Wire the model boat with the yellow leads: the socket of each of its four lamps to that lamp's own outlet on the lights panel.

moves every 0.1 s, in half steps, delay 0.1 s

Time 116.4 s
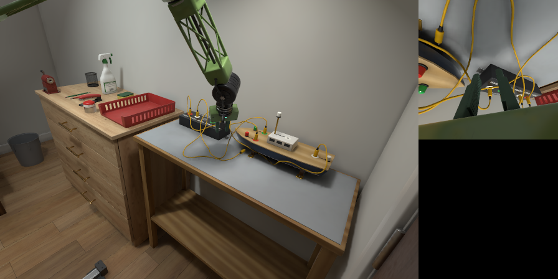C528 R520606465503589545401508490031e455458404

R518502482529538511500
R518500482528536507500
R520500480524536504500
R522502478520538502500
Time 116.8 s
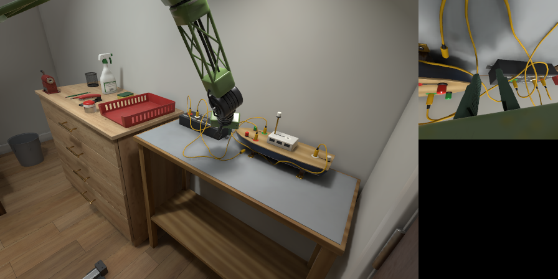C528 R524606461512579561402501518031e459459396

R524504478516538500500
R524504476514538497500
R527504472509540495500
R531508467505542494500
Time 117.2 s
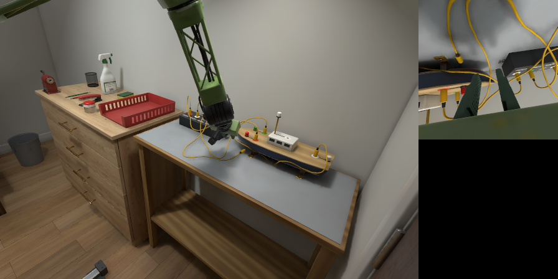C528 R530607455532571563412498548031e461459393

R533510467502542496500
R539522470498536498500
R540530476496528500500
R531532489498516502500
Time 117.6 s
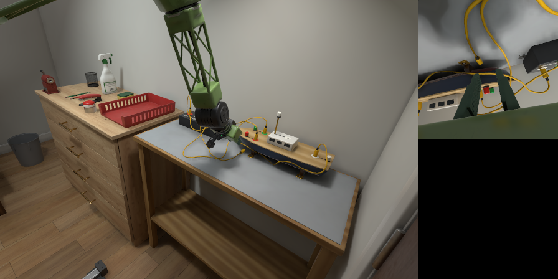C528 R537611448549570552427500568031e462462395

R518522502
R508510505
hold
hold
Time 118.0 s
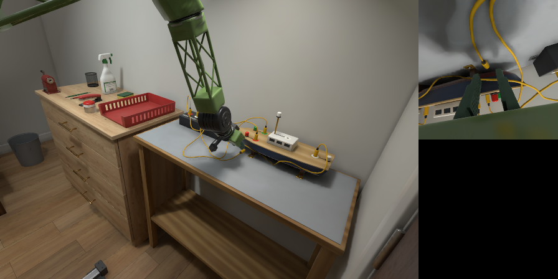C528 R540614449549571551429499570031e463465396

hold
hold
hold
R506510505498498500495
R511520507498494500491
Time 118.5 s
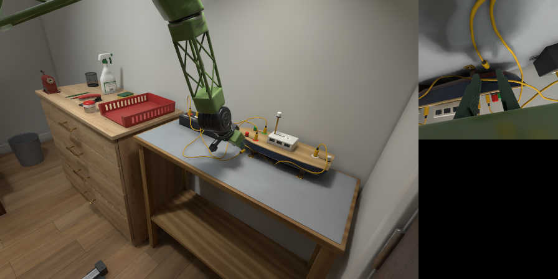C528 R540614449549571551429500570031e463465396

R519530512500492500500
R521532514502492500500
R518528518
R514524517500498500500
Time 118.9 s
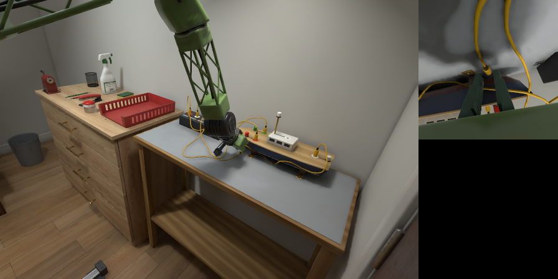C528 R544621451547571553425499566022e466472396

R511514513
R507508507
hold
R500502500
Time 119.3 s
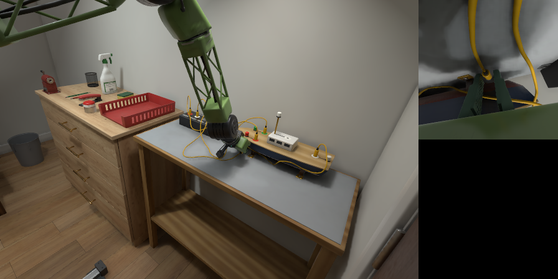C528 R546624454546571553425500566022e467476397

R500502500500500498478
hold
R500500500500500500500
hold
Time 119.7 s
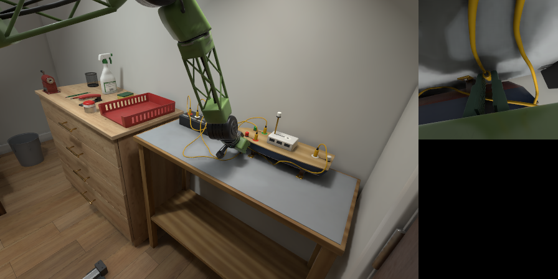C528 R546624454547571553425500566013e467477398

hold
hold
R498500498
R491498491
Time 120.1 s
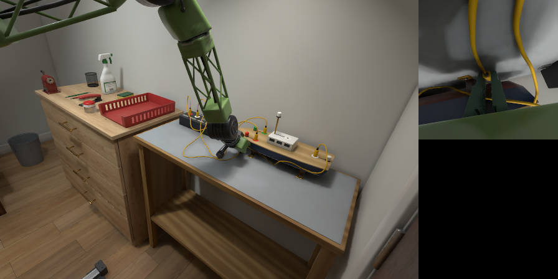C528 R546624454547571553425500566012e467477397

R484496482
R475492471
R467488463
R464480458
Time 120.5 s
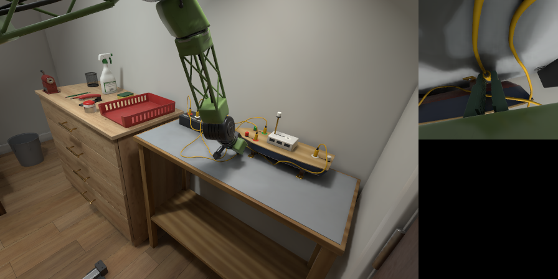C528 R542623449547571553425500566012e467474396

R466474461
R473476469
R480476478
R489486487
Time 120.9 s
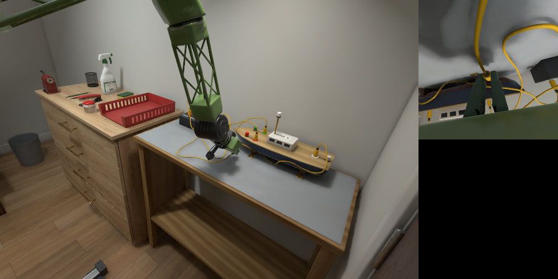C528 R534617441547571553425500566012e465465391

hold
hold
hold
R509492491
